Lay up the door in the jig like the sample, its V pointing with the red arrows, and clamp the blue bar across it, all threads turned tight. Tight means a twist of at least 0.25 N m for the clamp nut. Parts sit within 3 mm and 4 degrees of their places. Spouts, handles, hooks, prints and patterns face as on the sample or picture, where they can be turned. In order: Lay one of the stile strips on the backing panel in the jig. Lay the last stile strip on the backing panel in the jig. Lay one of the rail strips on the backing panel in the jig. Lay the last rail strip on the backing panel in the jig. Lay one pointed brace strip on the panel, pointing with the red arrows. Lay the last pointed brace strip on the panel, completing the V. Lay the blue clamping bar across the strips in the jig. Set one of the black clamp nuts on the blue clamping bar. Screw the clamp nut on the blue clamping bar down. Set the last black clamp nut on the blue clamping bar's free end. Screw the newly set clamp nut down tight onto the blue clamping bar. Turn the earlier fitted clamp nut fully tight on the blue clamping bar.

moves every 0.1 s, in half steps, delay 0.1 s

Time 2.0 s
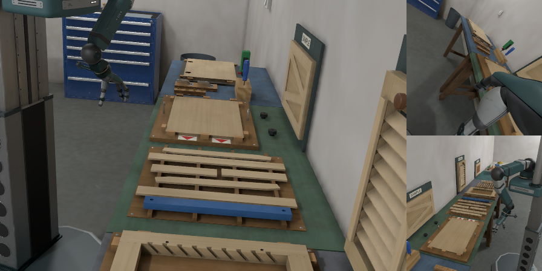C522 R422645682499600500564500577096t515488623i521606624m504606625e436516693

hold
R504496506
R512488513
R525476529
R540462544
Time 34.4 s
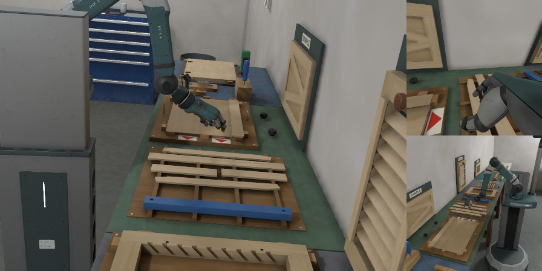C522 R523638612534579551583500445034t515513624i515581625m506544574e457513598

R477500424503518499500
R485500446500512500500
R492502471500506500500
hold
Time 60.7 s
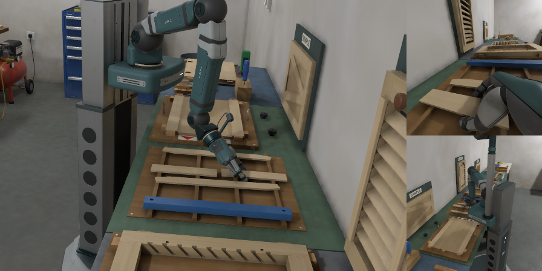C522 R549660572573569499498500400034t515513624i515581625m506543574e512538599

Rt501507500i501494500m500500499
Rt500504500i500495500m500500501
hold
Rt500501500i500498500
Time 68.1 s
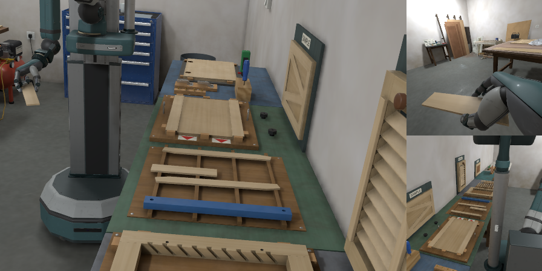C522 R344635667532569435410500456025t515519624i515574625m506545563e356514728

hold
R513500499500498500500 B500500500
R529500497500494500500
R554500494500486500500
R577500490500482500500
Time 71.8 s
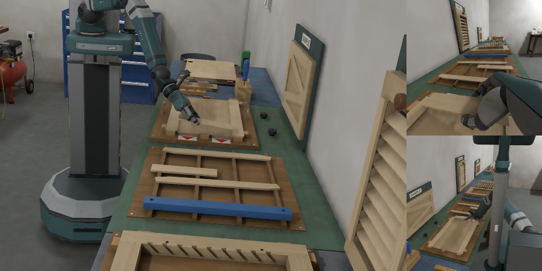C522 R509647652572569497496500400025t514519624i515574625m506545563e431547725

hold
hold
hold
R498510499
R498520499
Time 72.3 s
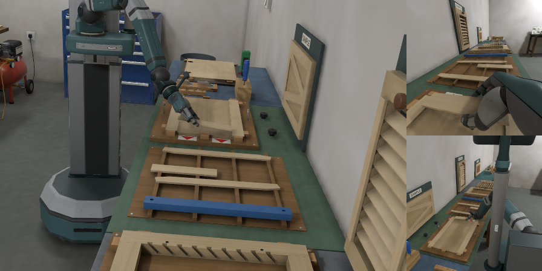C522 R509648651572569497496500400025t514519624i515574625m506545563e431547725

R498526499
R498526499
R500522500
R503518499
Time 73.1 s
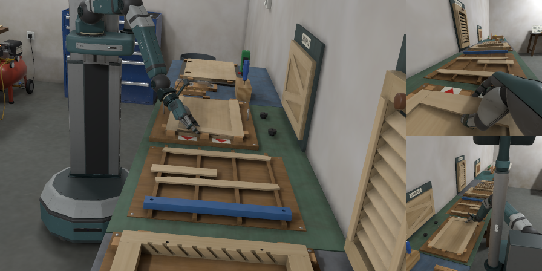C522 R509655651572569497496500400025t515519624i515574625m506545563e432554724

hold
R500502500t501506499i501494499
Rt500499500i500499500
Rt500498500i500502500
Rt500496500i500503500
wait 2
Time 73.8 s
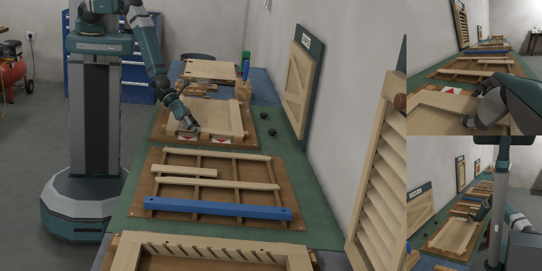C522 R510655651572569497496500400029t516517624i515577625m506545563e432554724

Rt499498500
hold
R498492499t498498500
R498478499
R501456498t499499500m500499503
R500432500i500501500m500498507
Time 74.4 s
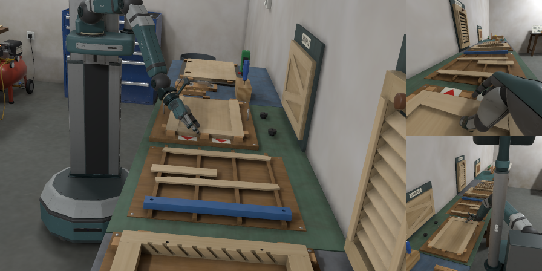C522 R509653651572569497496500400032t514515624i515578625m506545563e432552724

R499428502502500501500t501500500m500498507
R500446500m500499507
R500470500m500500505
R500488500
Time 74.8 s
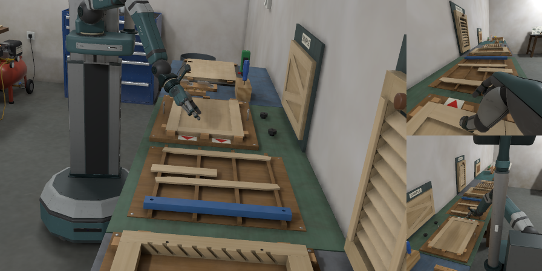C522 R509640651572569497496500400031t515515624i515579625m506543570e430542726

Rm500500502
Rm500500501
hold
B502500499
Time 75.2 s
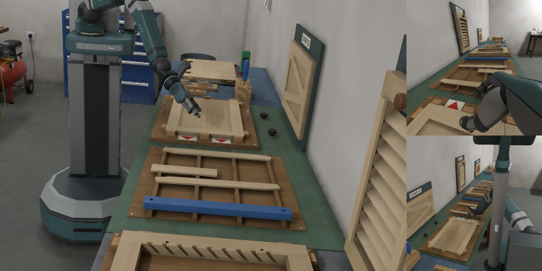C522 R509638651572569497496500400031t515515624i515579625m506543574e430541727

B509500498
R501500498 B520500495
B530500492
B539500489
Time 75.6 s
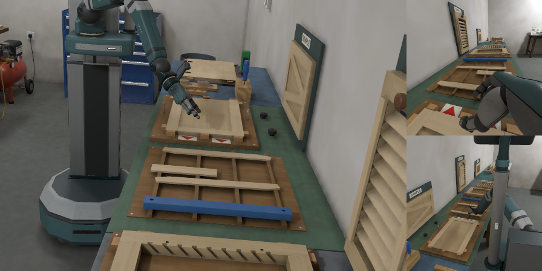C522 R509638644572569497495500400031t515515624i515579625m506543574e430541722

B547499487
B554499485
B560499485
B564499485
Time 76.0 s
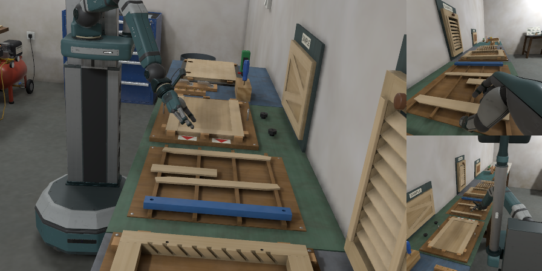C522 R504638617572569494491500400031t515515624i515579625m506543574e428541700

B567499483
B567499482
B566499482
B565499483
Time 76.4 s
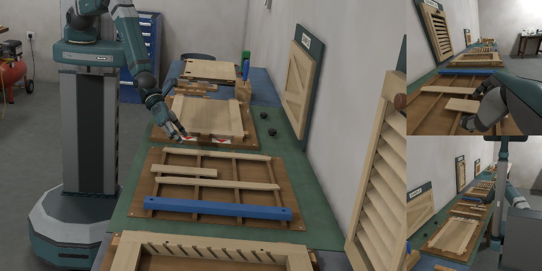C522 R497638581572569490486501401031t515515624i515579625m506543574e426541669

B561499484
B556499485
B549499487
B541500490
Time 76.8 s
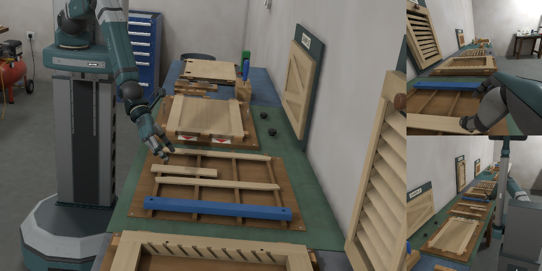C522 R488639550571569487481501402031t515515624i515579625m506543574e421541640

B532500493
B523500493
B513500495
hold
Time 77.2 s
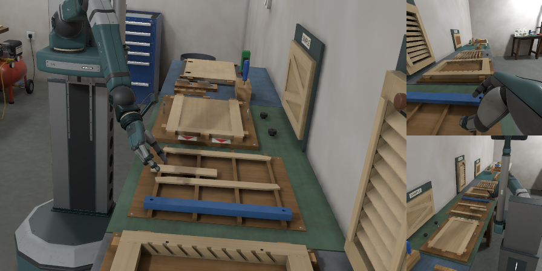C522 R484639534571569485479501402031t515515624i515579625m506543574e419541624

hold
hold
hold
hold
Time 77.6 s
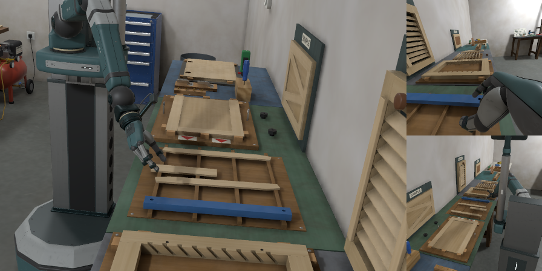C522 R484638534571569485479500402031t515515624i515579625m506543574e418541623

hold
R504500512500498500500t500498500i500502500
R507500526499496502500
R514498551501492503500
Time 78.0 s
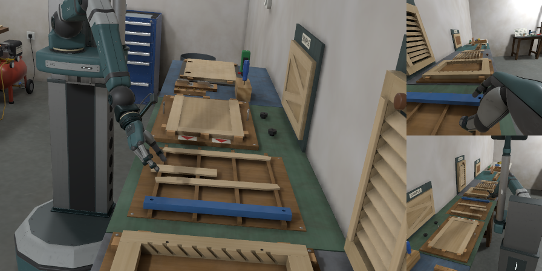C522 R484639536571569485479500402032t515514624i515579625m506543574e418541623

R520498573501490503500
R524498585500486504500
R527500593500484504500
R528506596500484504500
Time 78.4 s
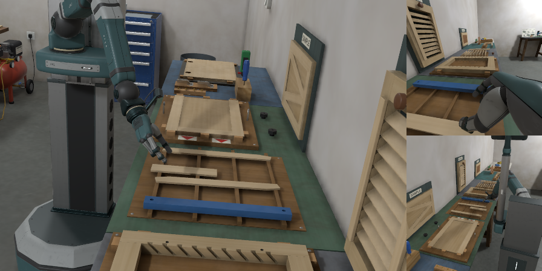C522 R488638552570571491488500401034t515513624i515580625m506543574e421534628

R528516591500484504500
R524540570501488503500
R515558547501492503500
R509554525
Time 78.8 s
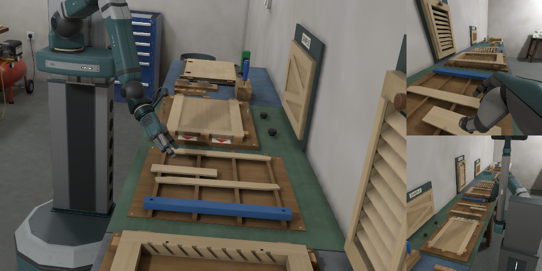C522 R493645569568573498497500400034t515513624i515580625m506543574e425532633

R505536509
R501516503
R500504500
hold
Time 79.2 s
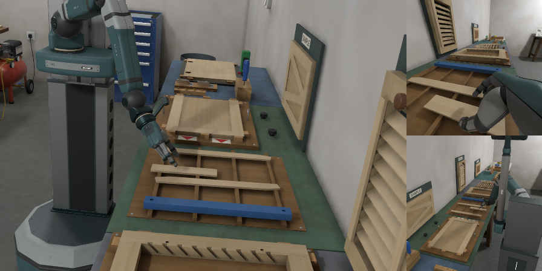C522 R493651571568574499499500400034t515513624i515580625m506543574e428537632

hold
R500508500
R500520500
R501532498
R499536497
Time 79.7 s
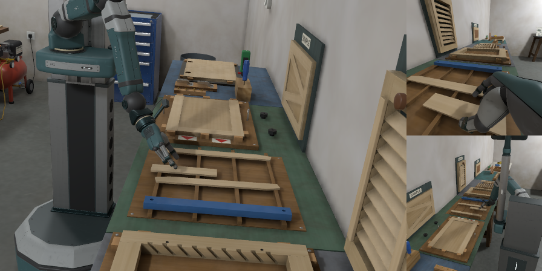C522 R494654571568574499499500400034t515513624i515580625m506543574e429539631

R498530499
R497520501
R500510500
hold
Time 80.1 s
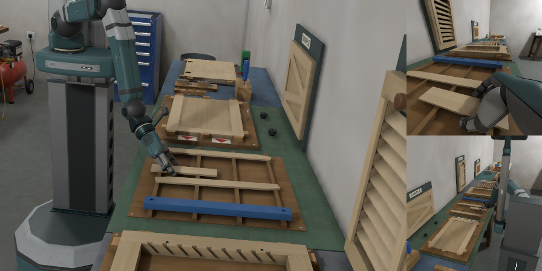C522 R493660571568574499499500400034t515513624i515580625m506543574e430544630

R500500500
Rt500506500i500494500
Rt500502500i500498500
Rt501506500i501494500m500500499
Rt500504500i500495500m500500501
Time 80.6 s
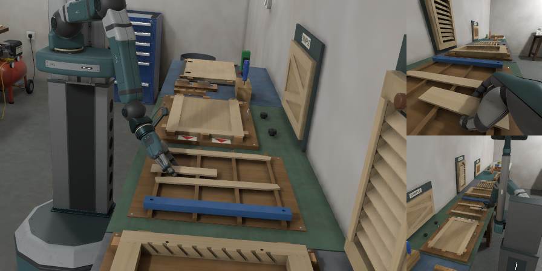C522 R494660571568574499499500400029t515516624i515577625m506543574e430545630

hold
Rt500501500i500499500m500500501
Rt500505499i500495499m500500498
Rt501510499i501490499m500500497
Rt501511498i501489498m500500497
Rt501512498i502488498m500500497
Rt500513498i501488498m500500497
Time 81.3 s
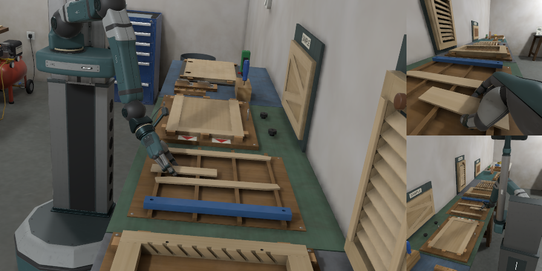C522 R494660571568574499499500400025t515518624i515574625m506543572e430545630

Rm500500497
Rm500500497
R500498500
R500486500m500500497
R500472500
R500448500t502512499m500500497
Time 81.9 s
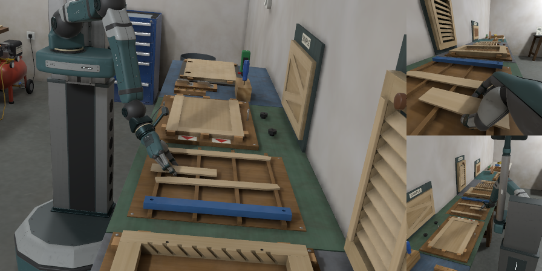C522 R494659571568574499499500400024t514519624i515574625m506543567e430544630

R497428501
R499416502
R500418500t501512498m500501499
R502436501
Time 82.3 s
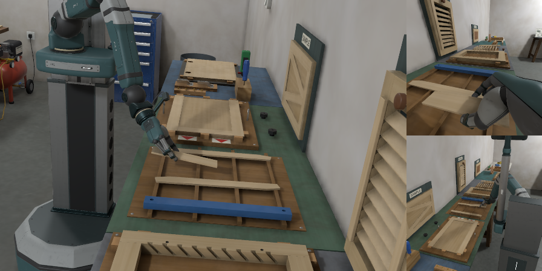C522 R493645571568573499498500400024t515519625i515574625m506543564e426532634

R502458501
R502480501
R500494500
hold
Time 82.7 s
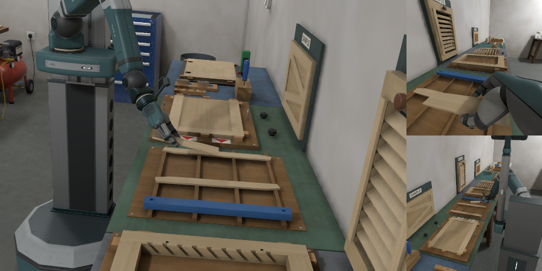C522 R493635571568574499499500400025t515519625i515574625m506544563e424525637

hold
B499500500
B494500500
B488500500
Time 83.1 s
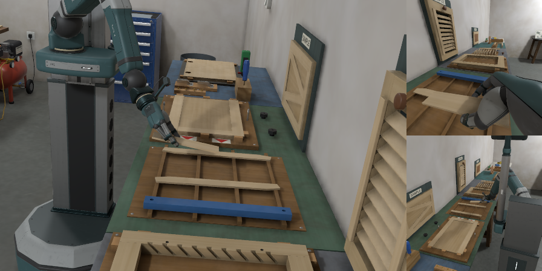C522 R493635571568574499499500400025t515519625i515574625m506544563e423525637

B482500499
B476500499
B469500499
B464500499
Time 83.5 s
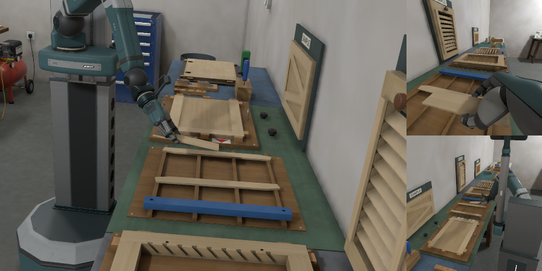C522 R494635578568574499498500400025t515519625i515574625m506544563e424525644

B459500499
B454500498
B449500498
B444500498
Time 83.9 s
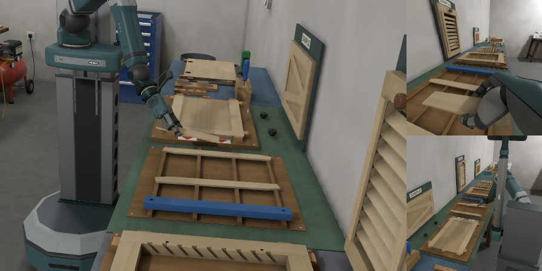C522 R494635595568574499498500400025t515519625i515574625m506544563e425525662

B440500498
Rt500512498m500501499 B437500497
B434500497
B432500497
